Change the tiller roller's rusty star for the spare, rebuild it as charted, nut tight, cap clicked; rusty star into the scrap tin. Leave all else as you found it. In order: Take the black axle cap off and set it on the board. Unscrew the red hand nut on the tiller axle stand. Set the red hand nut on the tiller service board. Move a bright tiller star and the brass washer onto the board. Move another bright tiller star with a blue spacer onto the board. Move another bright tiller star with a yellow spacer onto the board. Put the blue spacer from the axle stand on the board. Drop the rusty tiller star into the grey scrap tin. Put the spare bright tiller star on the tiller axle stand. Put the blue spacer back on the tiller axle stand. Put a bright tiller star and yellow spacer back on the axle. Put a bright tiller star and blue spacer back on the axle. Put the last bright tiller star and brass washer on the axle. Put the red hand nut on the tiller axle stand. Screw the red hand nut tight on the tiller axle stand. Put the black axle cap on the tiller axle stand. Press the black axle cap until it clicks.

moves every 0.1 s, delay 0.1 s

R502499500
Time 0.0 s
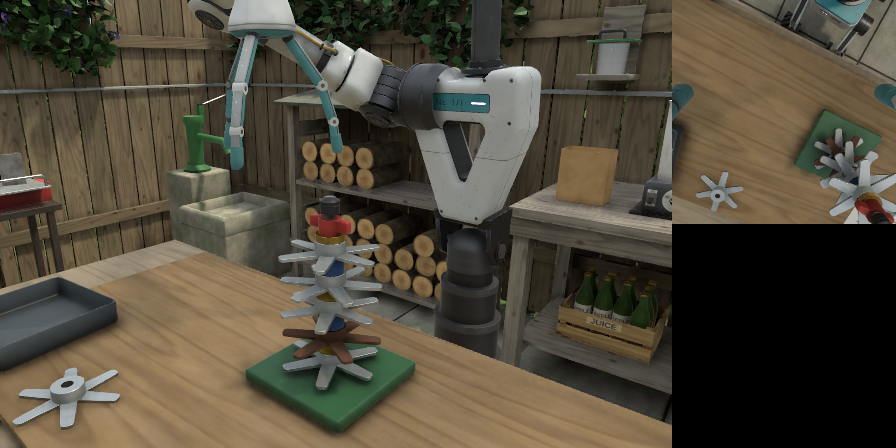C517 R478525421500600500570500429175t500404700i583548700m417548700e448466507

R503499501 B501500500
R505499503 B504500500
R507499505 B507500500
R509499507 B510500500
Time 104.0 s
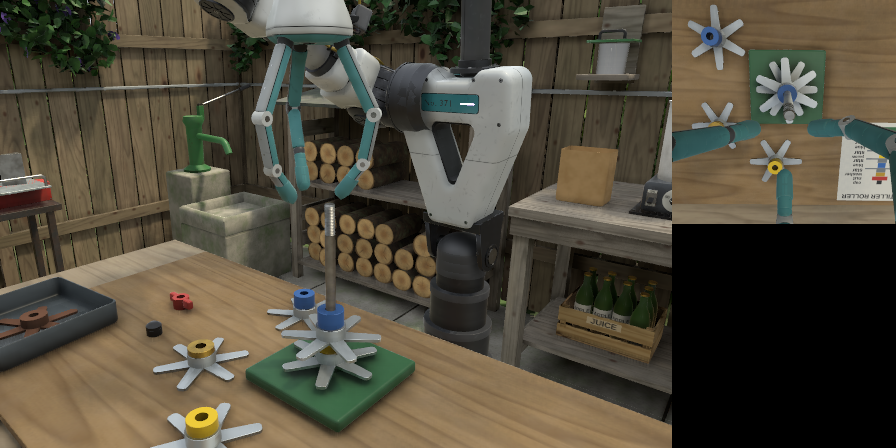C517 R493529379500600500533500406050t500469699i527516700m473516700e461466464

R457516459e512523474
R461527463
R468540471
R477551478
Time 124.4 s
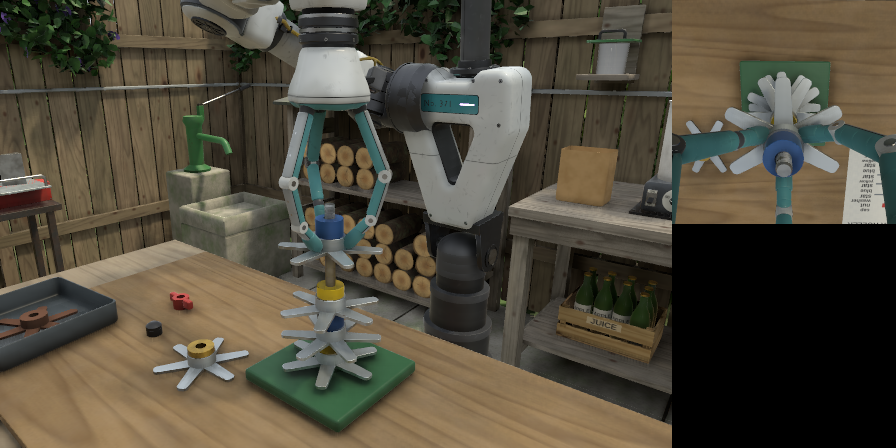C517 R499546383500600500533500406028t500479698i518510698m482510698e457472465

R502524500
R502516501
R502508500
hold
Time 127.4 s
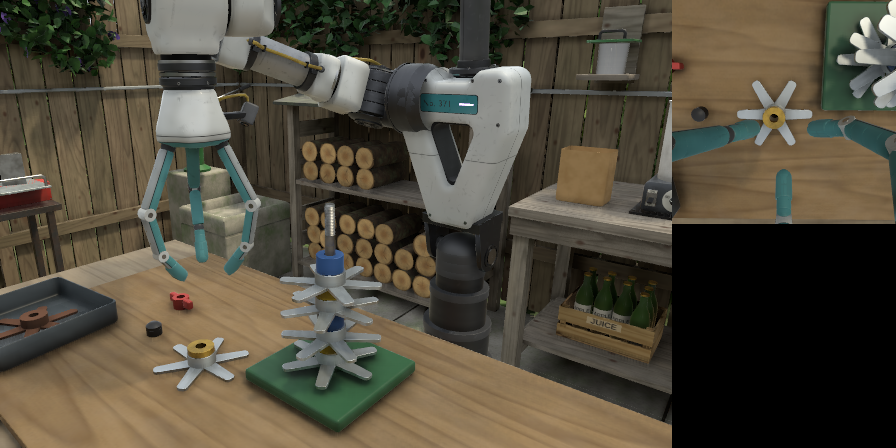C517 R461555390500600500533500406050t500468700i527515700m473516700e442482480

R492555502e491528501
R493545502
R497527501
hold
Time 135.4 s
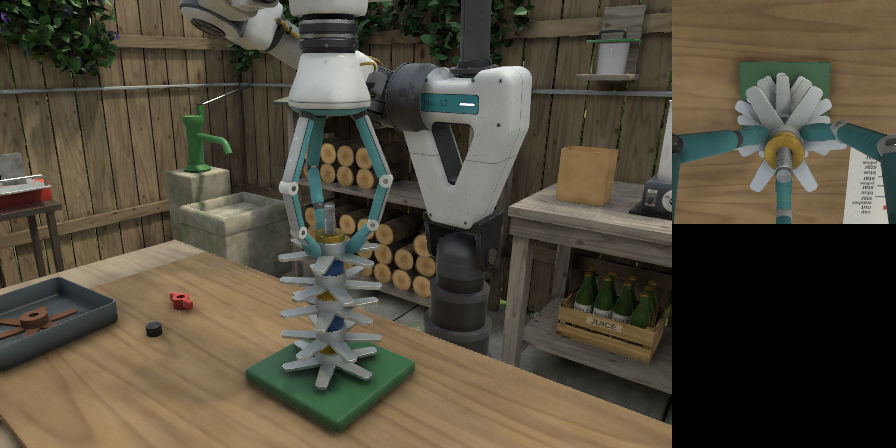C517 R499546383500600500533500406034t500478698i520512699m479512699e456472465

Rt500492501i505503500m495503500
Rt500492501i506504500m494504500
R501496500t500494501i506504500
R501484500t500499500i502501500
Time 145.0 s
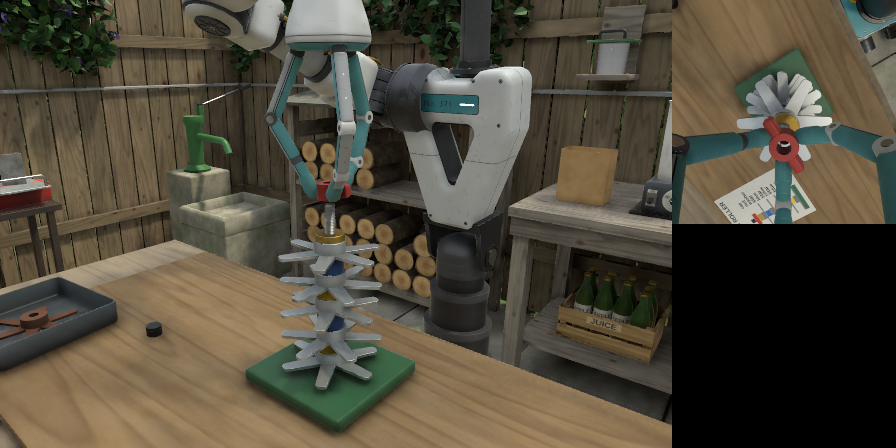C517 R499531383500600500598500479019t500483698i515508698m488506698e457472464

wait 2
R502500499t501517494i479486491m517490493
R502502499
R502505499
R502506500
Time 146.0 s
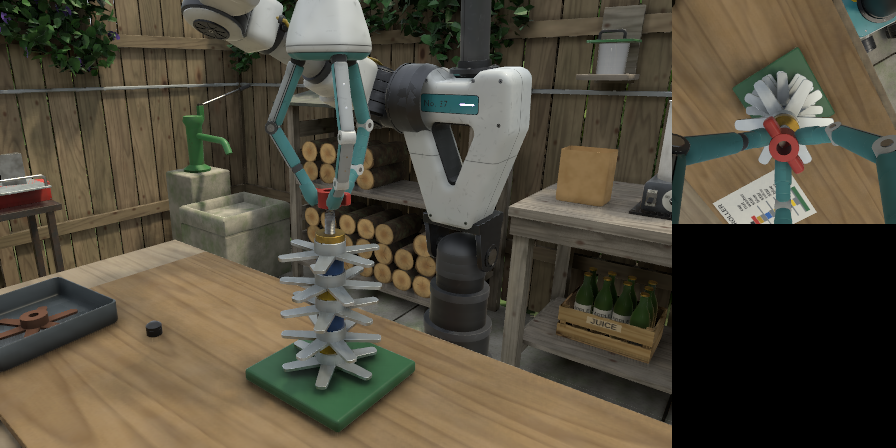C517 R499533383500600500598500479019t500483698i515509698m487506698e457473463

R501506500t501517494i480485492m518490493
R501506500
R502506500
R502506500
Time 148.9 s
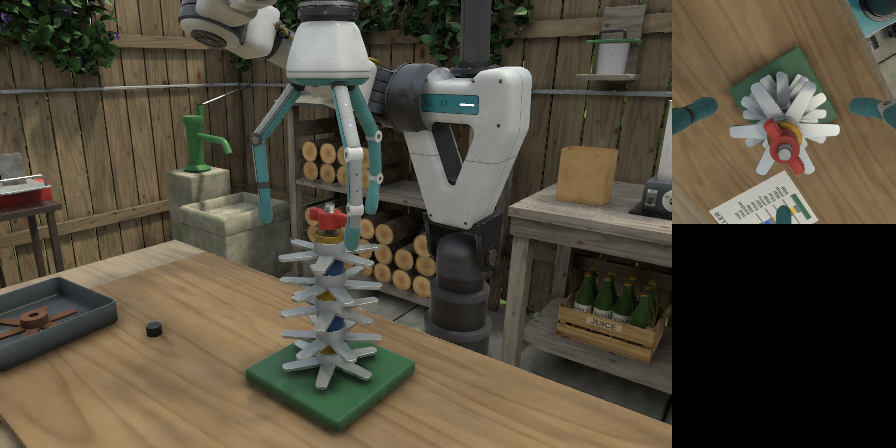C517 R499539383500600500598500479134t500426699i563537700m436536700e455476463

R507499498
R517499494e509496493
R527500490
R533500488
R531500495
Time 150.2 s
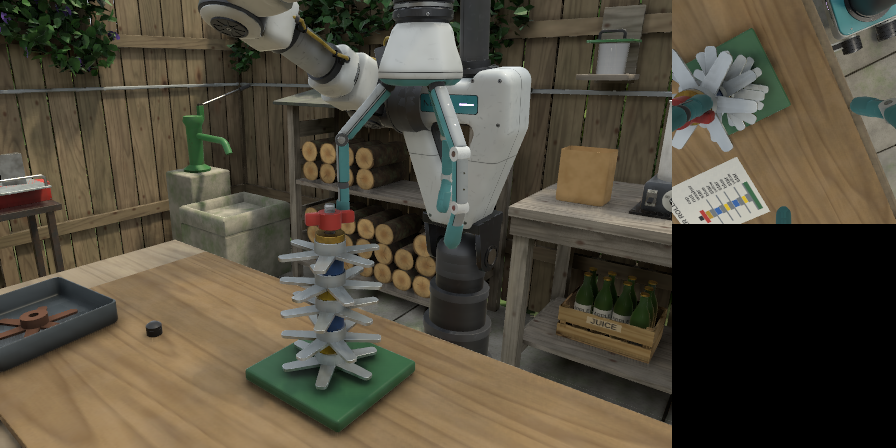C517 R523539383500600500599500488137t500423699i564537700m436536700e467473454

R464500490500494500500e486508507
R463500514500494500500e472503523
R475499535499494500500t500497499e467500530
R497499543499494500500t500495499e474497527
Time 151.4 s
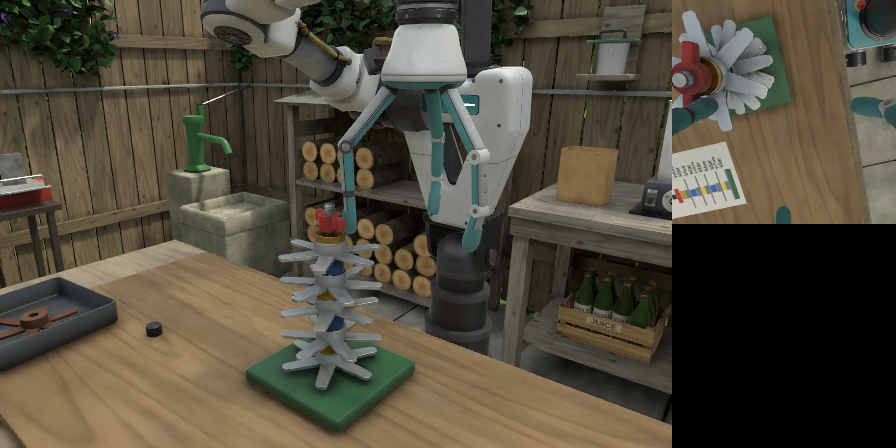C517 R522540381500600500599500510134t500428699i564537700m436536700e466476452

R471499532499494501500t500497500
R492499543499494501500t500496500
R516499541500494500500
R533499525501495500500t500498500
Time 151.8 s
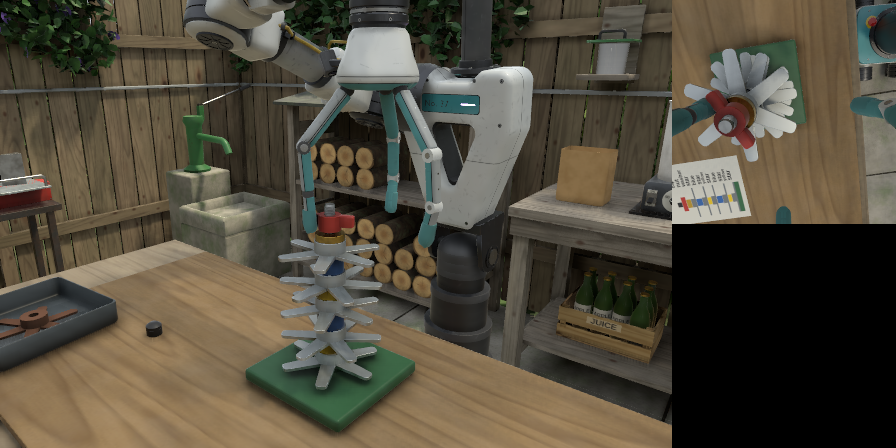C517 R512540388500600499598500518134t500426700i564537700m436536700e457477461

R540499500501495500500t500501500e519495483
R532500478501494500500e525499475
R512500464500494500500t500504500e521504477
R488500467500494500500t500504500e507509488
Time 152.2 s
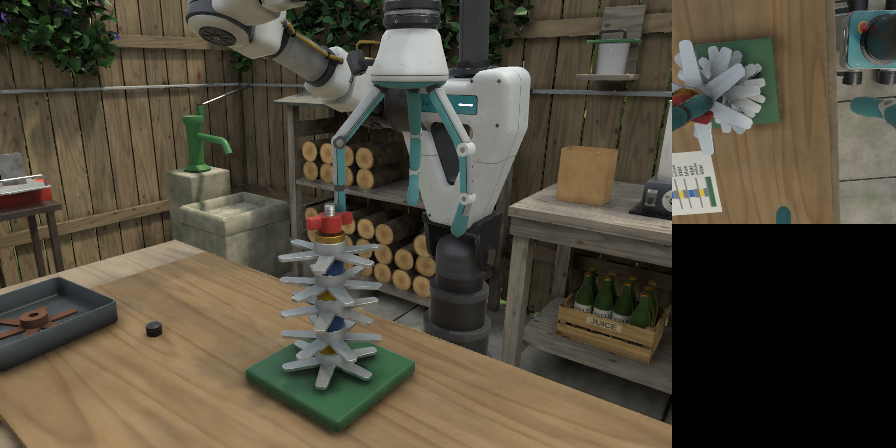C517 R521540393500600500597500524137t500422699i564537700m436536700e461476458

R467500482500494500500t500501500e490511503
R460500505500494500500e476508519
R467499529499494500500t500497500
R487500542499494500500t500496500
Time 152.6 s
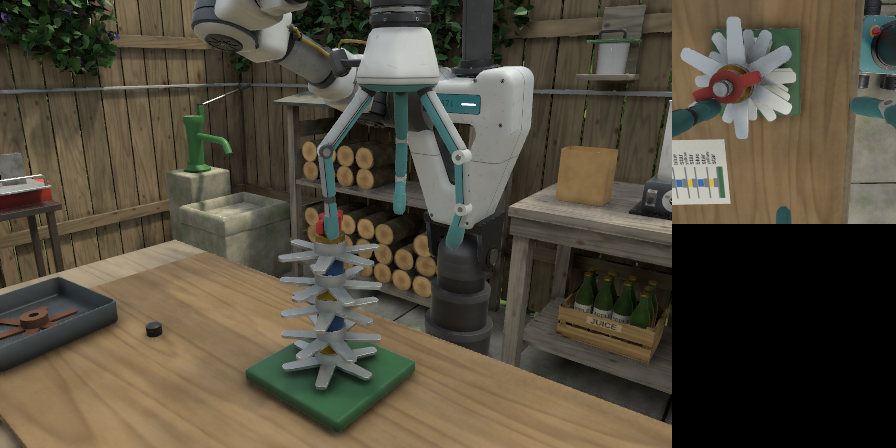C517 R515540383500600501595500532132t500430700i564537700m436536700e460478457

R512499542500494500500t500496500
R530500528501494501500
R540500504501494501500t500501500e517494484
R534500482501494500500t500503500
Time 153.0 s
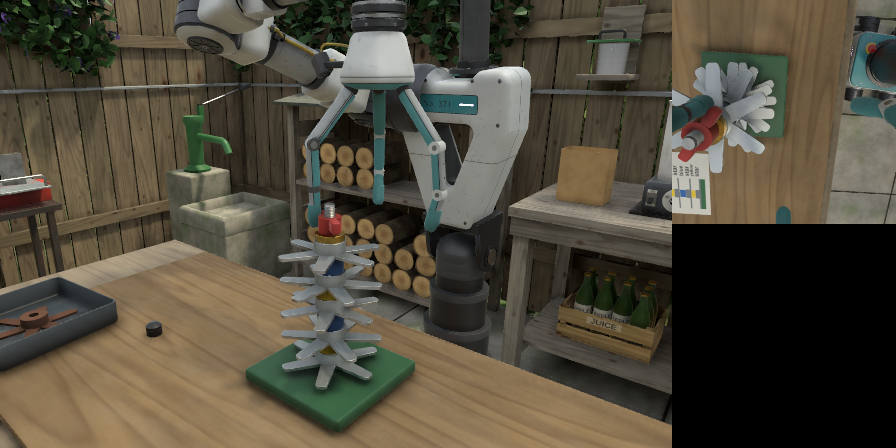C517 R514540397500600499592500539137t500423699i564537700m436536700e453478464

R515500466500494500500t500504500
R493500465500494500500t500504500
R473500478500494500500
R467499495500495500500
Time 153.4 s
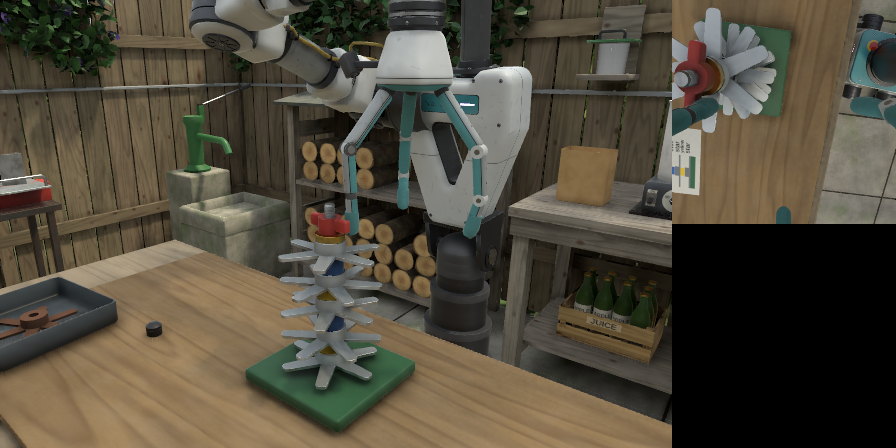C517 R522541390500600500589500545134t500428699i564537700m436536700e461478456

R471499509499496500500t500496500
R481499514
R491499510t500496500e492499509
Rt500497500
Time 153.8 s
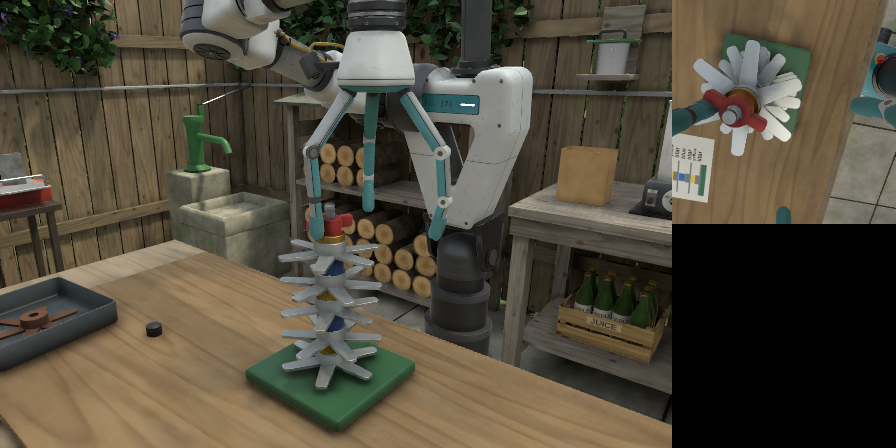C517 R511541389500600500586500551134t500428700i564537700m436536700e455481461

R501499501501500500500
hold
hold
R492498494500497500500t500504500i497498500m504498500
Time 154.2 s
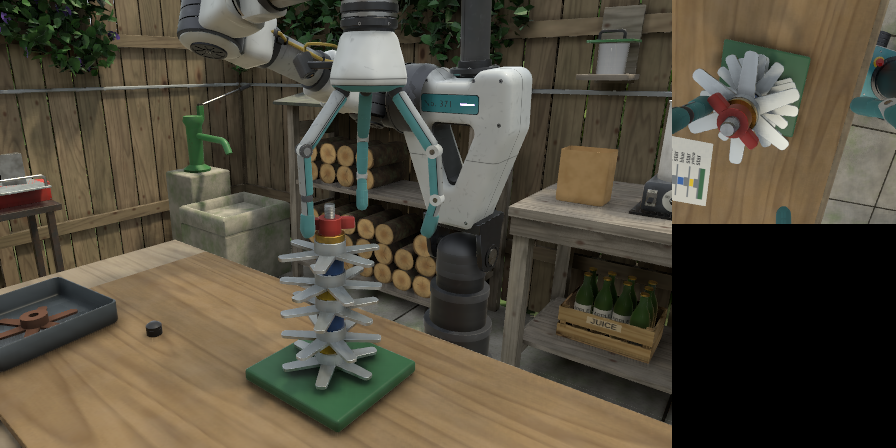C517 R510541390500600500586500551136t500425700i564537700m436536700e454481462

R481498488500493500500t500510500i492495500m509495500
R474497482500491500500t500511500i491494500m510495500
R474497482500491500500t500511500i490495500m510495500
R483497488500494501500t500512500i490495500m510494500
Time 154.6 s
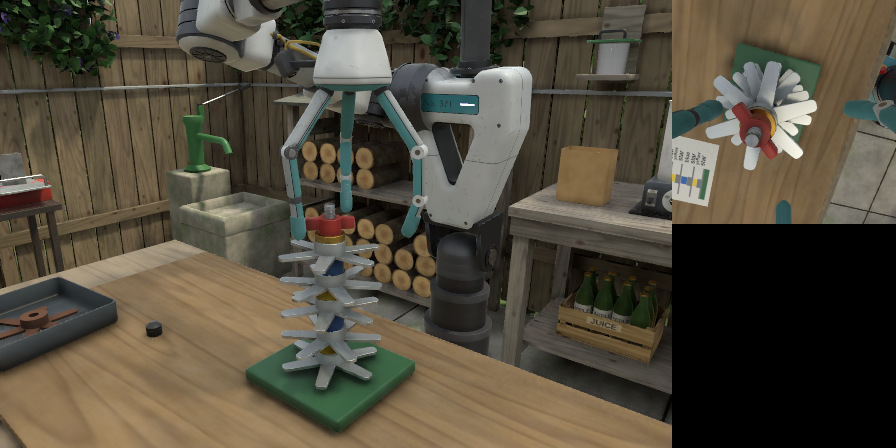C517 R505540387500600500583500555122t500432700i558533700m442533700e454482461

Rt500512500i490495500m510494500
Rt500512500i490494500m510494500
Rt500512500i490494500m510494500
Rt500512500i490494500m510494500
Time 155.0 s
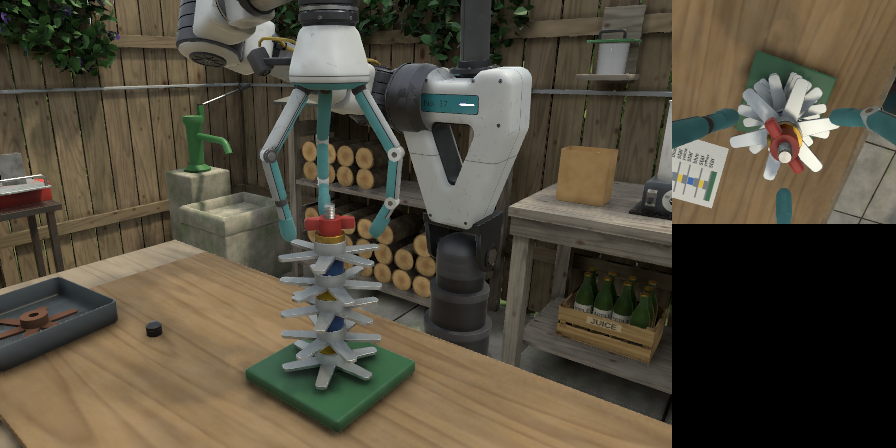C517 R499540383500600500579500561089t500449700i544526700m456525700e454484461

Rt500512500i490494500m510494500
Rt500512500i490494500m511494500
R502499499t500512500i489494500m511494500
Rt500513500i489494500m511494500
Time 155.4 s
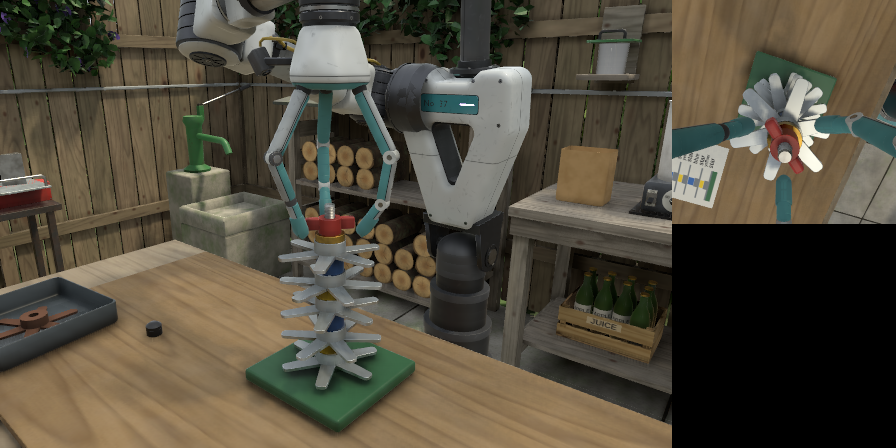C517 R499540383500600500579500561058t500465700i531518700m469518700e454483461

Rt500513500i489493500m511494500
Rt500513500i489493500m511494500
Rt500506500i495497500m505497500
Rt500504500i499500500m505497500
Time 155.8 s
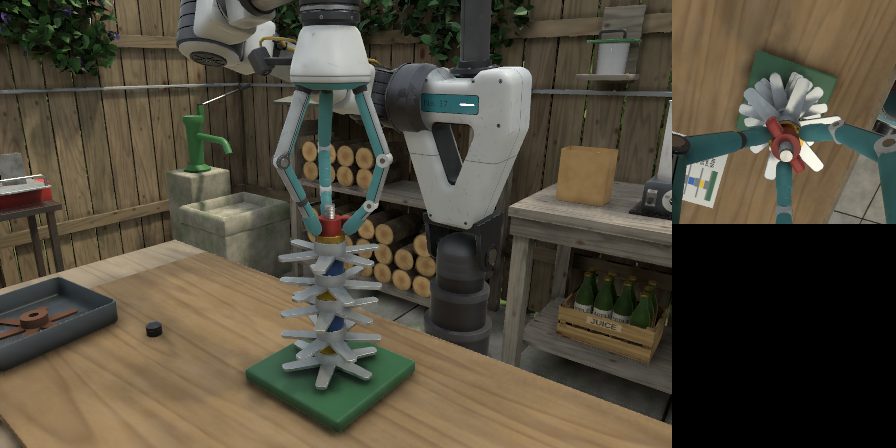C517 R499540383500600500579500561026t500482700i518510700m483510700e454483461

Rt500508497i490494496m508495497
Rt500520492i474485489m523487490
Rt500523490i470482486m526485487
R502499500500511500500m526485487e500495503
R502499500499531500500t500522491i471480486m527485487
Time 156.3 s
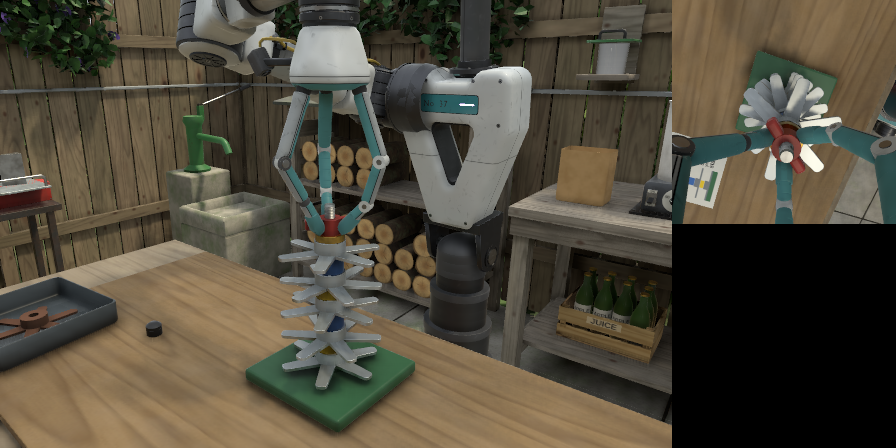C517 R499540383500600500579500561019t500485699i515510699m487508699e454484461

R502499501499549500500
R501499501500558500500i470482486m524484488e503485505
R501499501500561500500
R501499501500561500500t500526490i466480484m528482486
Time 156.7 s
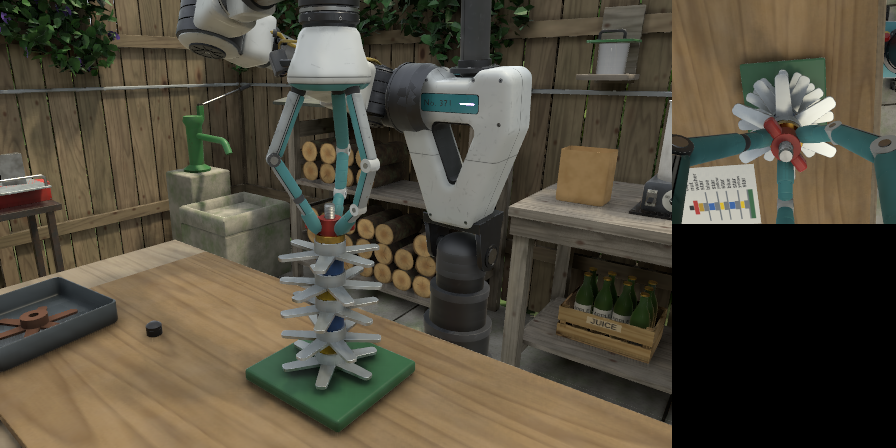C517 R499540383500600500597500525019t500485699i516509699m489508698e454480462

R502499501500561500500t500525491i468481485m526483487e505484505
R502499501500561500500t500526490i466480484m528482486
R502499501500559500500t500529488i463478481m531479483
R503499501499553501500t500532486i459476478m535477480e505485505
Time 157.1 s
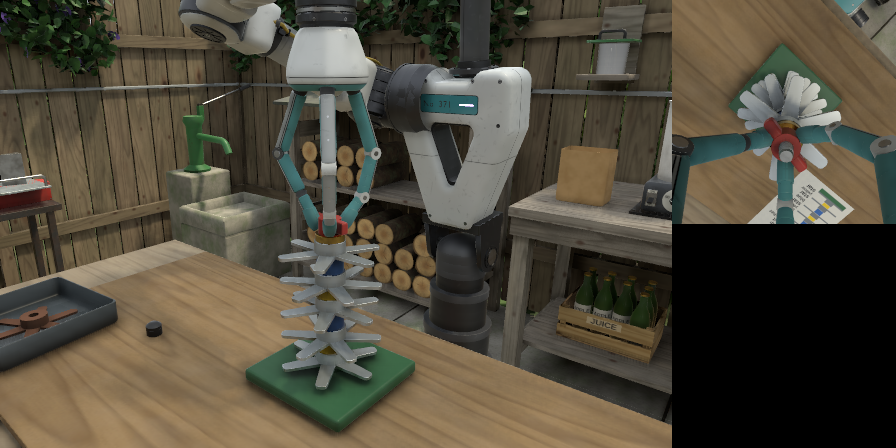C517 R499540383500600500583500444019t500485699i516509699m489508698e456473464

R503499501500547500500
R503499501500541500500
R503499500500537500500m533476481e505490503
R503499500500533500500
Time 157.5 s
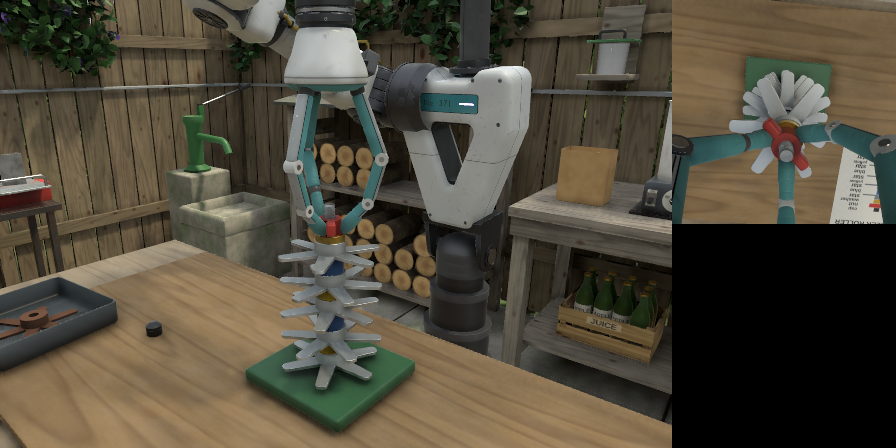C517 R498540383500600500536500407018t500485698i517508699m490509698e458468465

R504498500500525501500i457479478m530474481
R504498500500514500500
Ri455481478m528472482
hold
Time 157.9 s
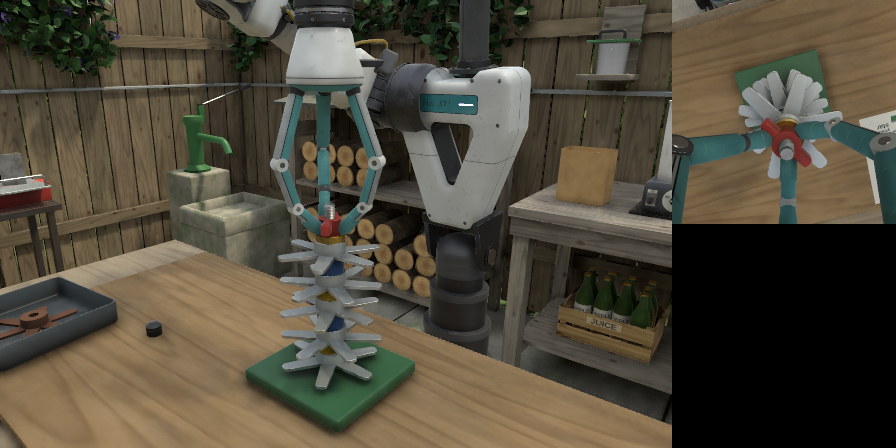C517 R498540383500600500504500400018t500485698i519506699m492509698e460465466

hold
R504499500t500516494i476490491m515486492
R504500500t500501500i500500501m501500500
Rt500499500i501500500m499500500
Rt500498500i501501500m499500500
R505499499t500498500m498500500
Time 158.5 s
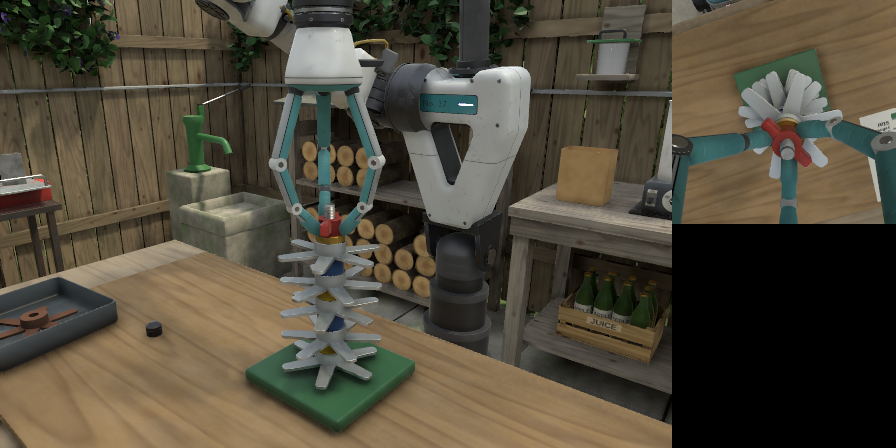C517 R498540383500600500503500400021t500484699i521507700m491511699e460465466

R505496499t500497500i501501500m498501500
R504485500t500490500i505505499m489504500
R503472501t500488501i504505500m489503501e505489505
R495466505t500490501i501504500
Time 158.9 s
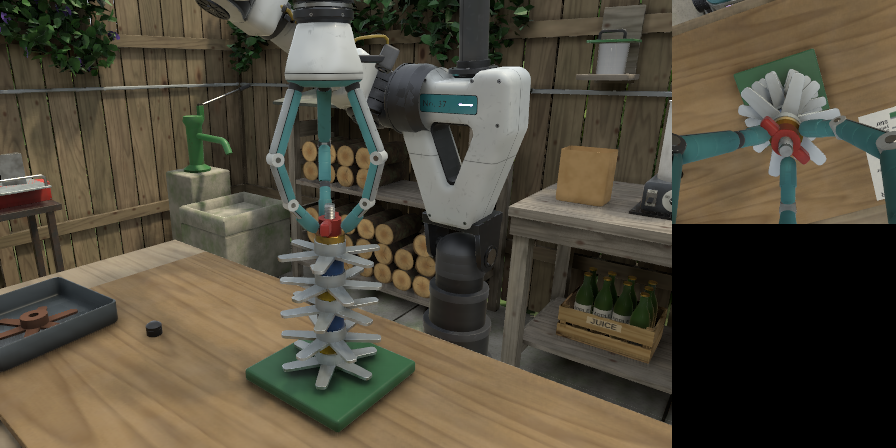C517 R498539383500600500503500400030t500479699i523509700m487512699e460465466

R483469509t500497501i498501500m496500501
R466482515t500502500
R453493520
R446503524i499500500e471509532
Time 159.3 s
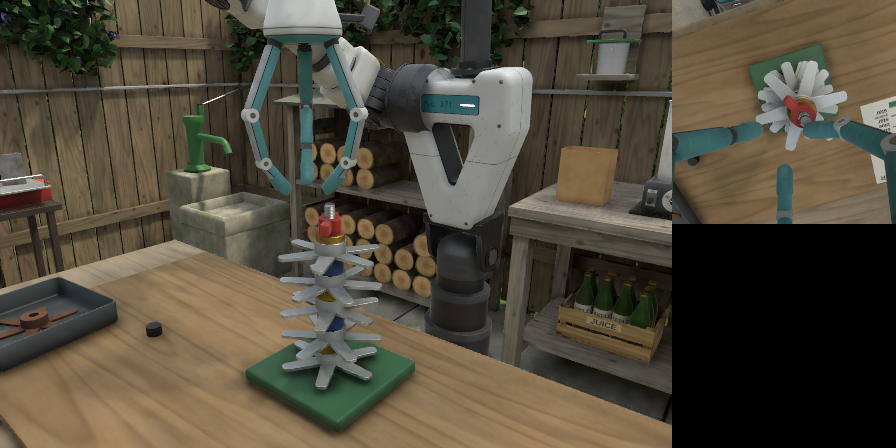C517 R491529387500600500503500400041t500472699i523513699m478514700e459462471

R444510525t500501500e472511533
R447519524e473514532
R451527522
R456536519
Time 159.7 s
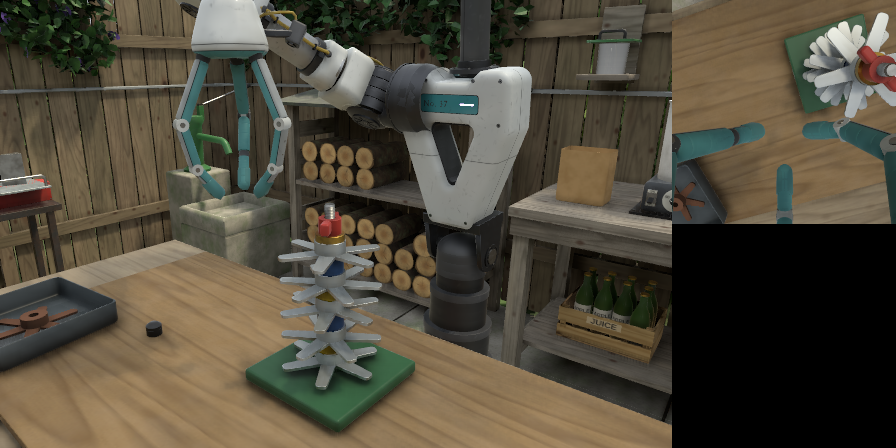C517 R470533396501600500503500400040t500473699i523513699m478514700e448465483

R461543517
R465549516
R466550515e481528518
R467551515e483527518
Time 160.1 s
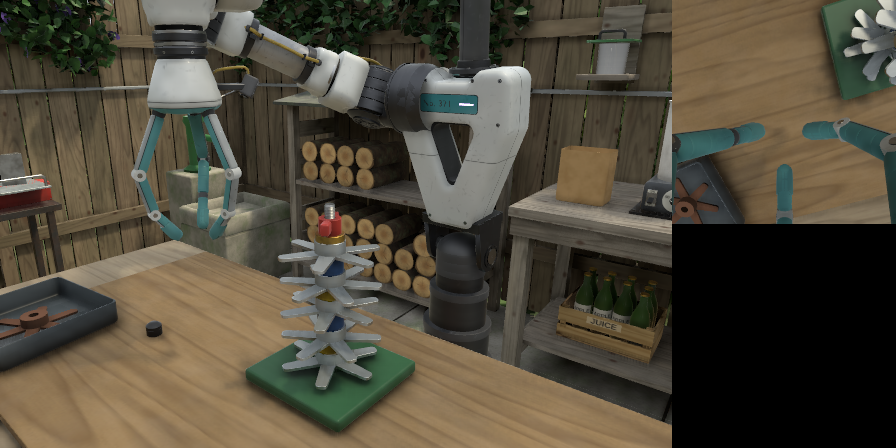C517 R457547401501600500503500400040t500474699i523513699m478514700e440474491

R467551514e485527515
R468551514e486527516
R468550514e487529514
R472544513
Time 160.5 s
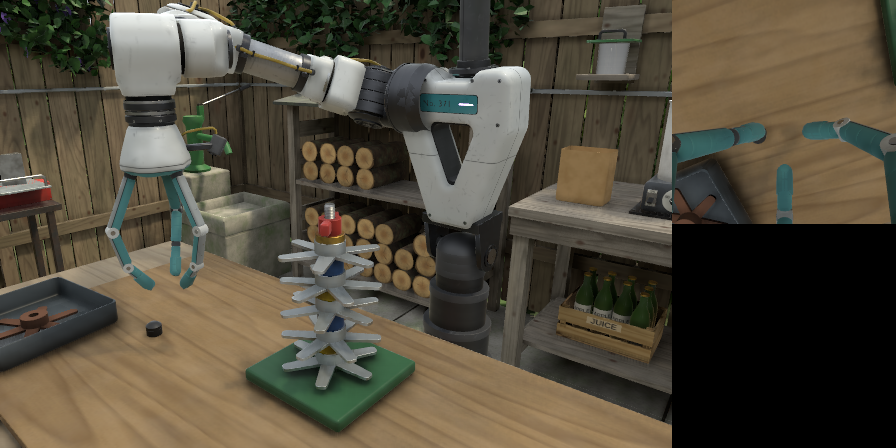C517 R444566406500600500503500400040t500474699i523513699m478514700e434484497

R477536511
R486521506
R495509503
hold
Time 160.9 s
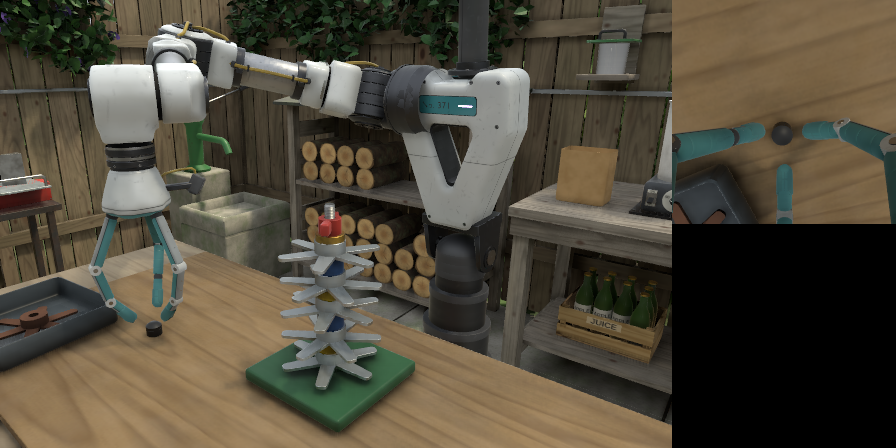C517 R435580411500600500503500400040t500474699i523513699m478514700e431492501

hold
hold
R501506501
R501513501e499505500
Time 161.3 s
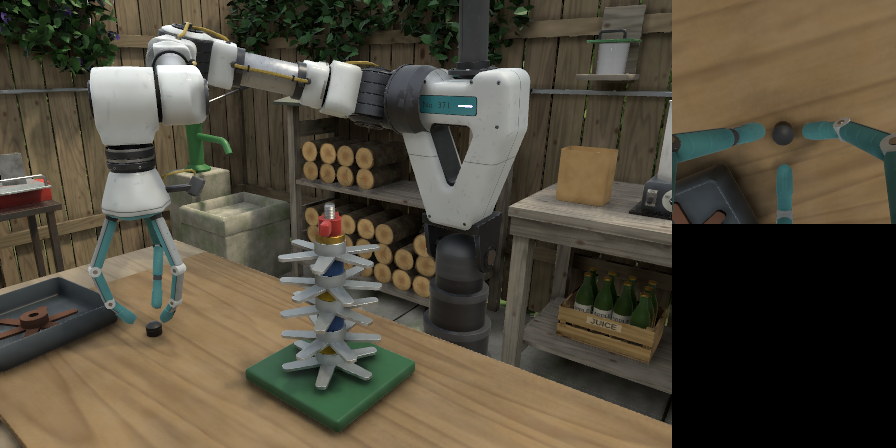C517 R435581410500600500503500400040t500474699i523513699m478514700e431492501

R501518501
R502517500
R502512500
hold
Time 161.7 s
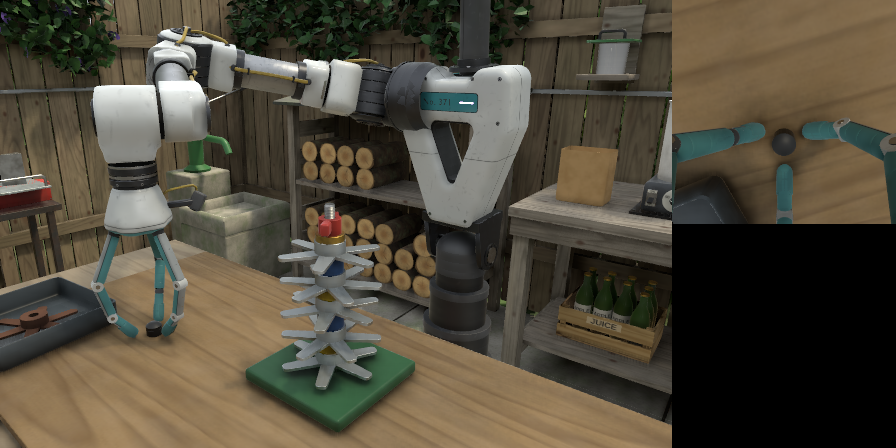C517 R435586411500600500503500400040t500474699i523513699m478514700e431494500

Rm499500500
Ri500501500
hold
Rt500502500i498499500m502499500
Rt500508500i493496500m507496500
Rt500512500i490495500m510494500
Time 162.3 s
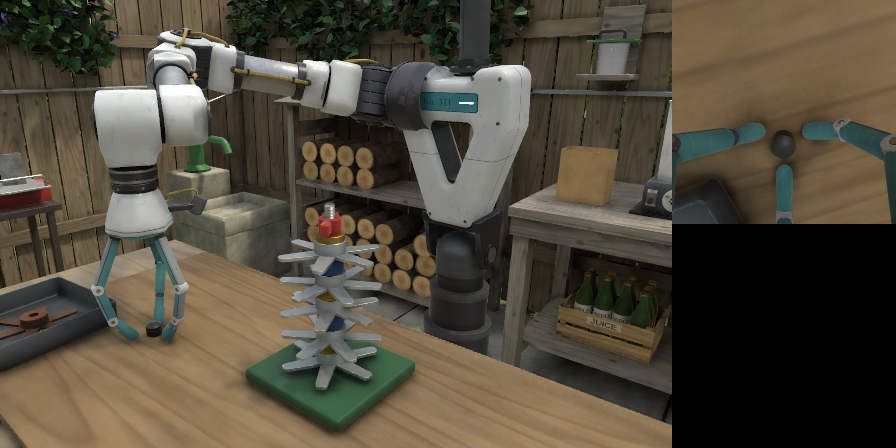C517 R435587411500600500503500400039t500474699i523513699m478513699e430495500

Rt500511500i490495500m510494500
Rt500505498i493496498m506496498
Rt500511496i486492495m513492495
R502498500t500516494i480488491m520488491
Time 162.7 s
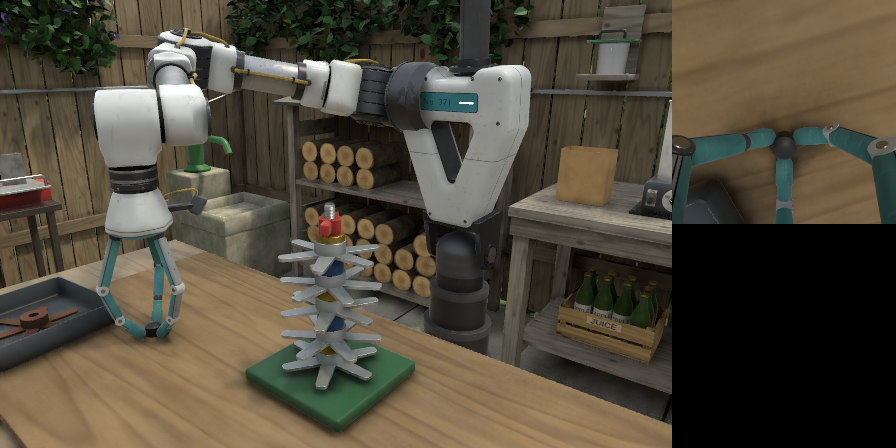C517 R435587411500600500503500400019t500485699i514508699m487508699e430495500

R502484500t500515495i482489492m519489492
R504468499
R511451496i483489493
R520443493e508473496
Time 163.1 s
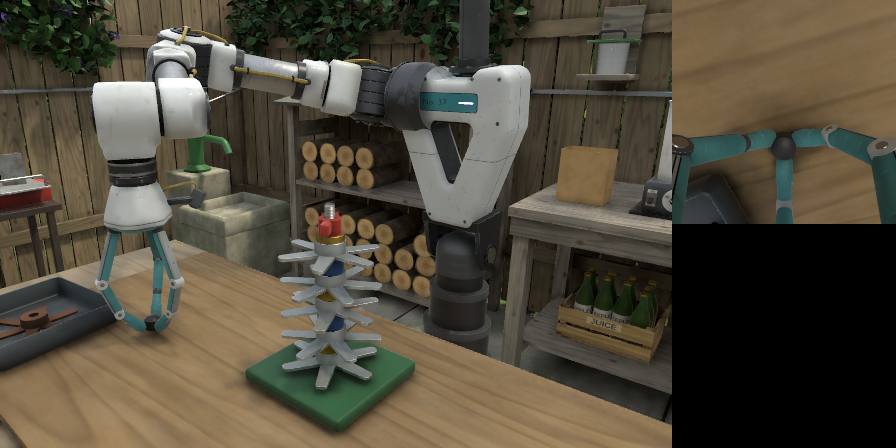C517 R435585411500600500503500400015t500486698i512508698m488507698e431493501

R530441488e511470490
R537443485e513471486
R540445484e515471483
R541446483
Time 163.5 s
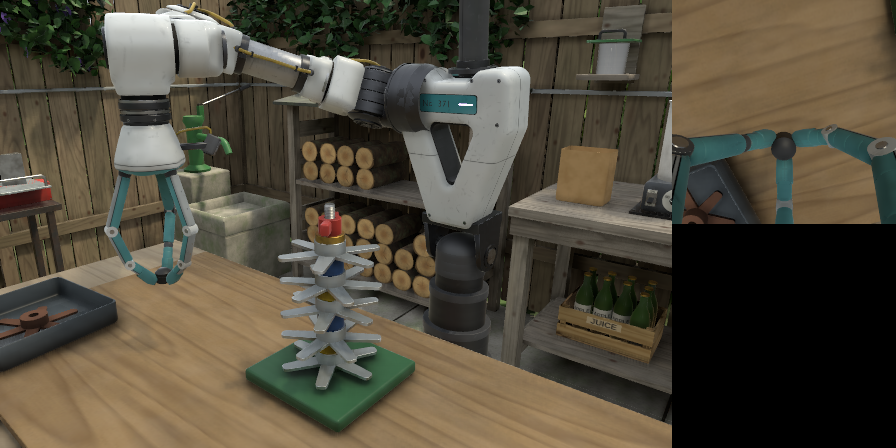C517 R444563407500600500503500400015t500486698i512508698m488507698e434483498

R540446483
R541448483
R544451482e522474478
R548456480
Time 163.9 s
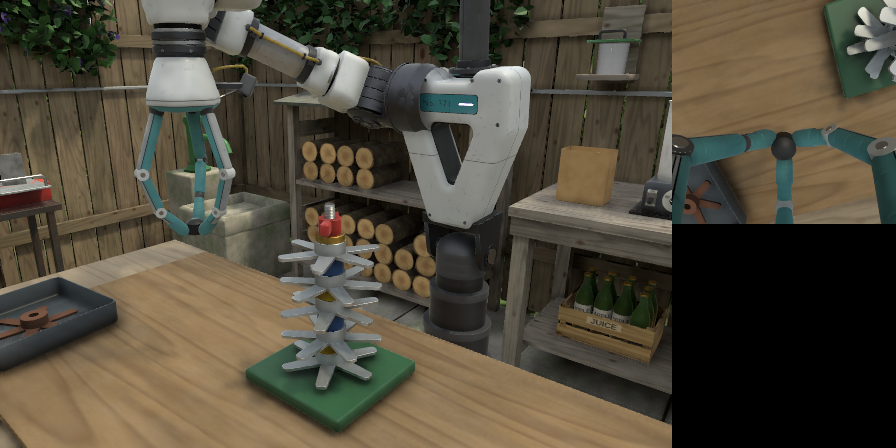C517 R458544401500600500503500400015t500486698i512508698m488507698e441473491

R554466478i484488493m517489493
R558477476
R561488475e528488466
R561496474e529490466
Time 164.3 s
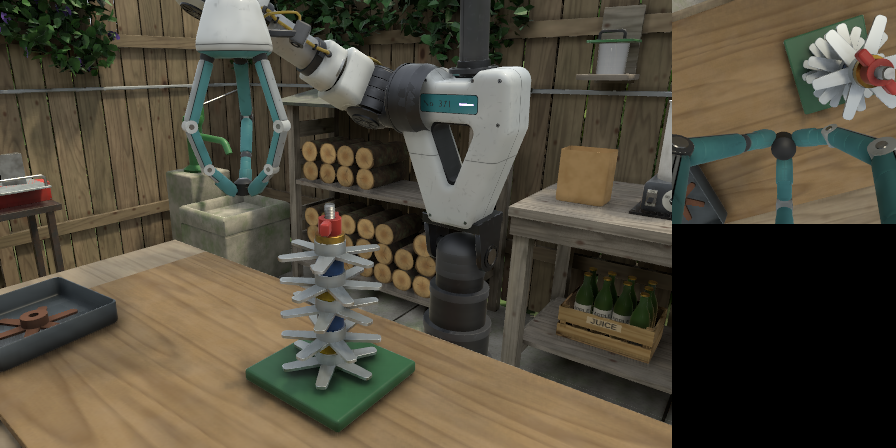C517 R476531393500600500503500400015t500486698i512507698m488507698e450465480

R556500477
R547502481
R529502488
hold
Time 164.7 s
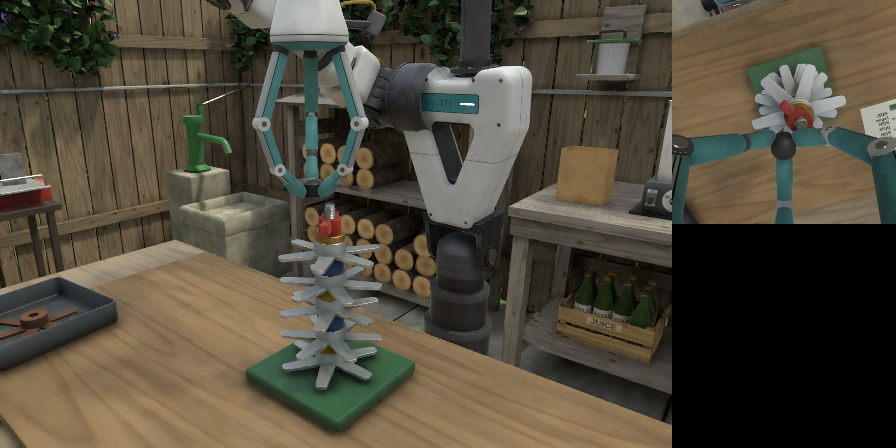C517 R494530385500600500503500400015t500486698i512507698m488507698e461462469

hold
R501499501
hold
Ri483488493m517488493
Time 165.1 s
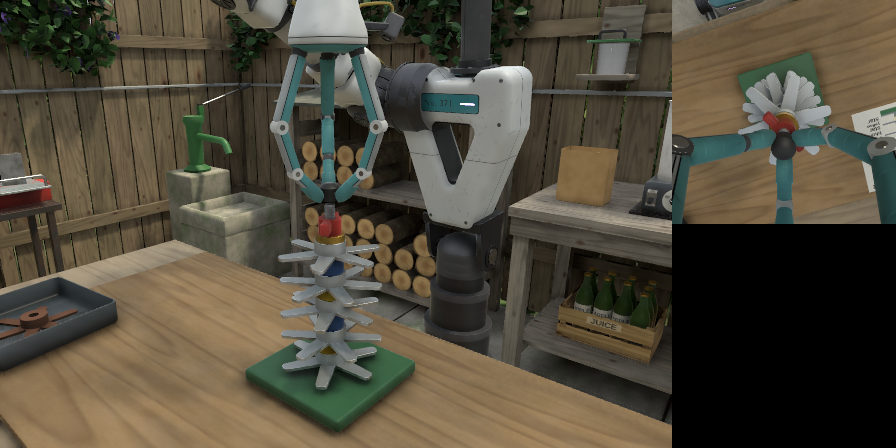C517 R499531383500600500503500400015t500486698i512507698m488507698e462462467

R502501500
R502504500
R502506500
R502507500
R502506500
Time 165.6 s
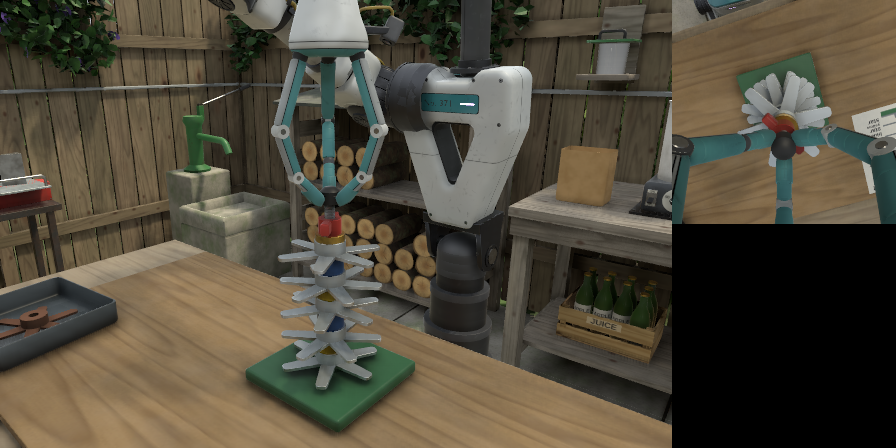C517 R499532383500600500503500400015t500486698i512507698m488507698e461462467

R501505500
R501503500
hold
hold
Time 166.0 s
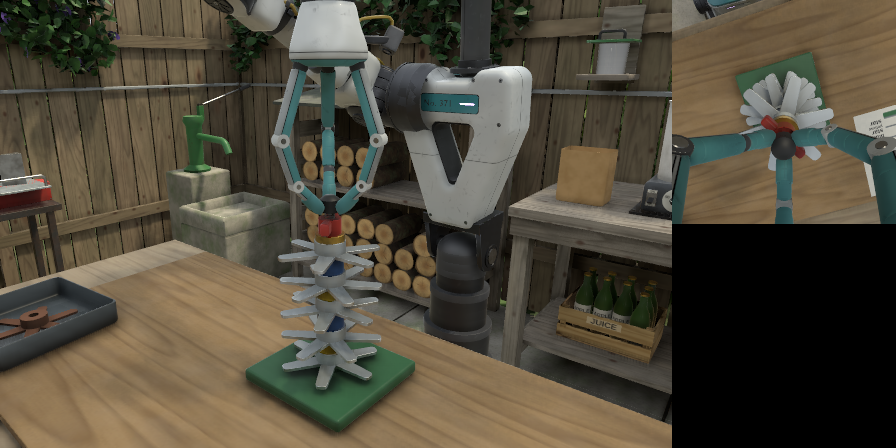C517 R499534383500600500503500400015t500486698i512507698m488507698e461463467

hold
Ri484487492m516488492
hold
R501501500
hold
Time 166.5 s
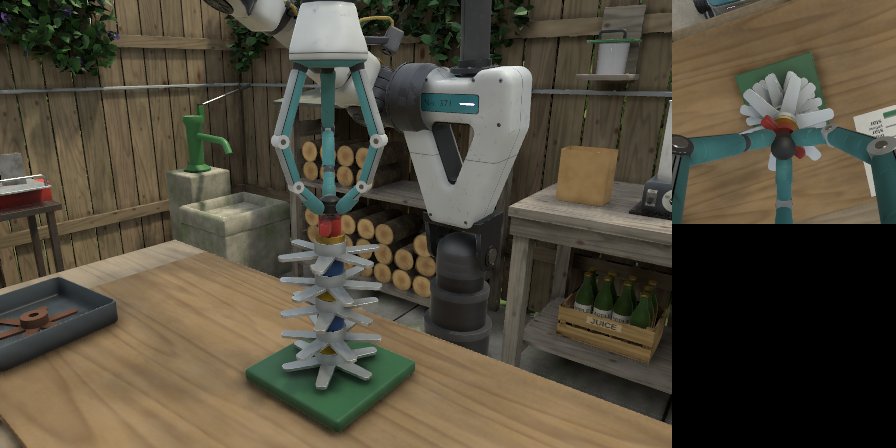C517 R499535383500600500503500400015t500485698i512507698m488507698e461463467

hold
Rt500507498i492494497m508494497
Rt500499500i500500501m500500501
Ri501500500m499500500
Rt500499500i501501500m499501500
Rt500498500i501501499m498501499
Rt500497500i502501500m498501500
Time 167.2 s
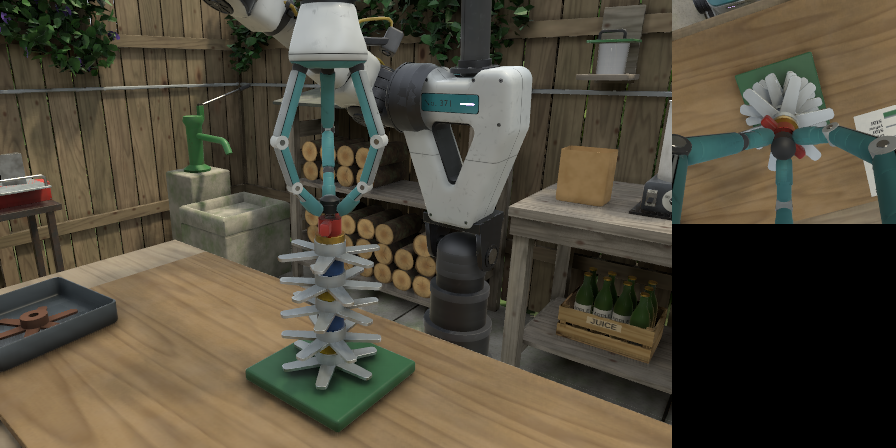C517 R499535383500600500503500400019t500483699i514508699m487508698e461463467

Ri502501500m498501500
Ri502501500m498501500
R502497500t500499501i502502501m497502501
R502494500t500498501i502502501
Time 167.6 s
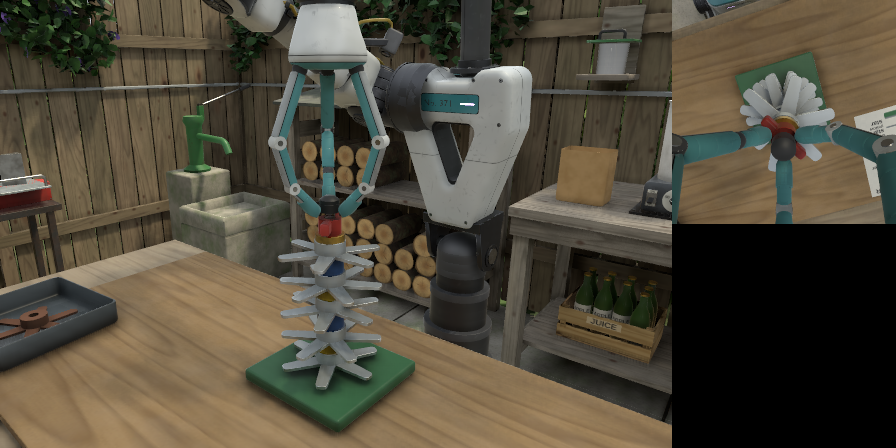C517 R499535383500600500503500400025t500480699i516509698m485509698e461463467

R502491500m498501501
R501487501i501501500
R501487501i501500500m499500500e504494502
R501489500i501500500
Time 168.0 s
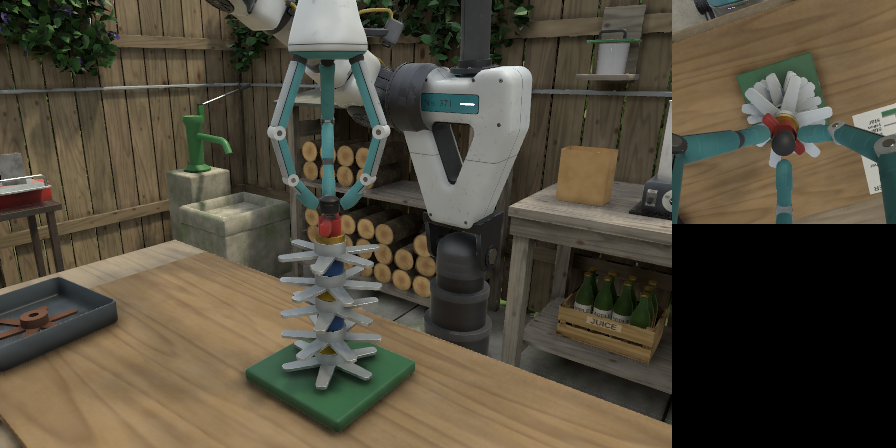C517 R499533383500600500503500400029t500479700i518511699m482511699e461463467

R502493500
hold
hold
hold
